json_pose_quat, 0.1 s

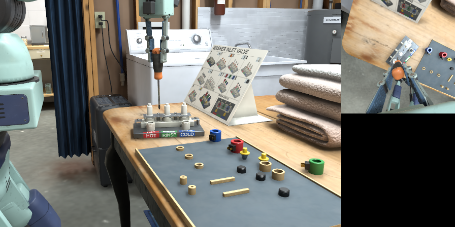R 446 307 1018, 1 0 -100, 67 -74 1, 32. Camera 160 -765 1112, 28 93 -25, 96 -29 0
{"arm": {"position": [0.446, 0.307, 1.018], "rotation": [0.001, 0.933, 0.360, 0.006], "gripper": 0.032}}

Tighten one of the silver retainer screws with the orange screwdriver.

{"arm": {"position": [0.444, 0.305, 1.014], "rotation": [-0.001, 0.933, 0.360, 0.003], "gripper": 0.000}}
